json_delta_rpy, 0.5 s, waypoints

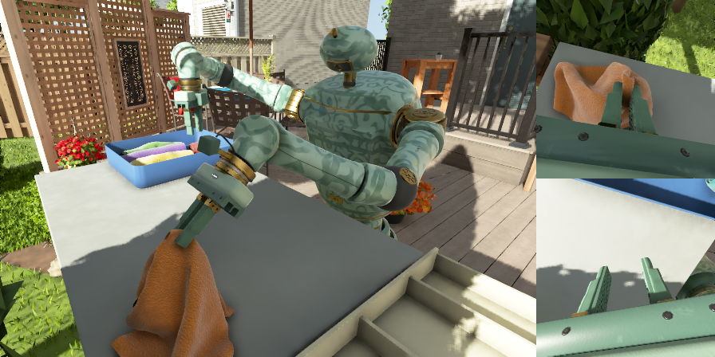R 552 -279 989, 0 3 -100, -86 -50 -1, 40. L 820 207 952, 77 1 -64, 1 -100 0, 10. Base. Camera 975 620 1232, -58 -72 -39, -78 62 1

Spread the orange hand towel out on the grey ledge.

{"right": {"position": {"x": -0.1, "y": 0.1, "z": 0.1}}, "left": {"position": {"x": -43.3, "y": -37.4, "z": 81.0}, "rotation": {"roll": -0.1, "pitch": -5.1, "yaw": 0.0}, "grip": 0.05}, "base": {"forward": 0.0, "left": -0.1, "turn_left": 0.0}}
